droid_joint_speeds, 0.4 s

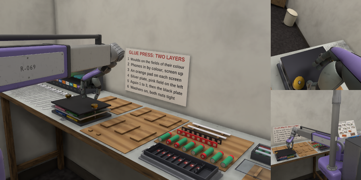R joints -18 88 230 37 -95 -100, 658 314 908, 0 1 -100, -49 87 0, 38, tips 15 21 122, 24 74 123, 6 74 123, -9 32 78, -18 32 70. Torso joints 633. Base. Camera 0 -559 1237, 71 65 -27, 68 -74 2

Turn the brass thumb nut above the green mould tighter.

[0.08, -0.10, -0.014, -0.02, 0.03, -0.13, 0.59, 0.000, 0.000, 0.000, 0.000, 0.000, 0.000, 0.000, 0.000, 0.000, 0.000, 0.000, 0.000, 0.000, 0.000, 0.000, 0.000, 0.000, 0.000, 0.000]
